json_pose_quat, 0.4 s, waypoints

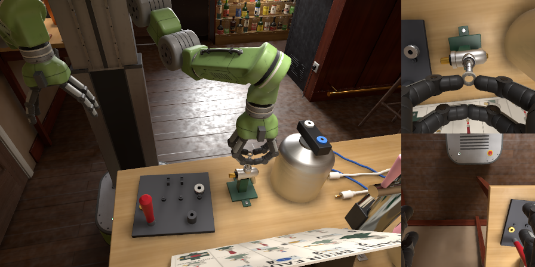R 314 -56 254, 0 0 -100, 0 100 0, 126, tips 18 -74 147, 18 74 147, -18 74 147, -18 -74 147. L 492 403 166, 5 1 -100, 16 99 2, 10, tips 18 13 132, 18 -13 131, -18 -6 130, -18 6 130. Base. Camera 888 189 644, -73 15 -67, 20 98 0
{"right": {"position": [0.314, -0.056, 0.254], "rotation": [0.001, 0.000, -1.000, 0.001], "gripper": 0.126, "thumb": [0.018, -0.074, 0.147], "index": [0.018, 0.074, 0.147], "middle": [-0.018, 0.074, 0.147], "ring": [-0.018, -0.074, 0.147]}, "left": {"position": [0.492, 0.403, 0.166], "rotation": [0.025, 0.081, 0.996, 0.008], "gripper": 0.010, "thumb": [0.018, 0.013, 0.132], "index": [0.018, -0.013, 0.131], "middle": [-0.018, -0.006, 0.130], "ring": [-0.018, 0.006, 0.130]}, "base": [0.000, 0.000, 0.000]}

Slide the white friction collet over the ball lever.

{"left": {"position": [0.492, 0.403, 0.149], "rotation": [0.026, 0.081, 0.996, 0.008], "gripper": 0.000, "thumb": [0.018, 0.009, 0.129], "index": [0.018, -0.006, 0.128], "middle": [-0.018, -0.001, 0.128], "ring": [-0.018, 0.001, 0.127]}}
